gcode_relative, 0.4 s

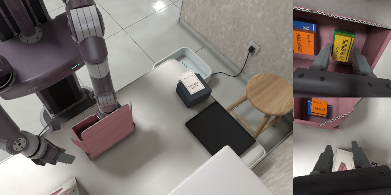R 428 -136 878, 20 37 -91, 91 28 31, 44. L 362 84 749, 0 0 -100, 0 100 0, 50. Base. Camera 781 -77 1754, -37 31 -88, 61 79 2

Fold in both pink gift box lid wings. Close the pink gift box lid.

T2 G91 G1 X-28.5 Y31.9 Z54.4 A-3.4 B-0.1 C7.3 S50.3
